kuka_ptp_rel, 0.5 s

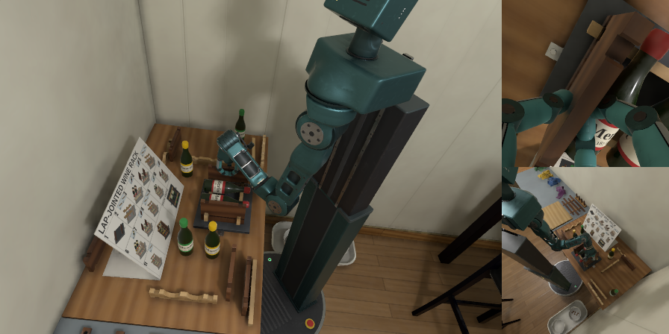R joints 67 2 119 -34 -95 -135, 151 -331 125, -2 -2 -100, 55 84 -2, 6, tips 0 -21 153, 5 3 151, -6 3 149. Torso joints 773. Base. Camera 568 420 1026, -40 -58 -71, -87 49 10

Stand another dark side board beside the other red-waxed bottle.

PTP_REL {A1 -0.07, A2 -0.90, A3 -1.82, A4 0.05, A5 2.23, A6 1.56}
GRIP(35.1)
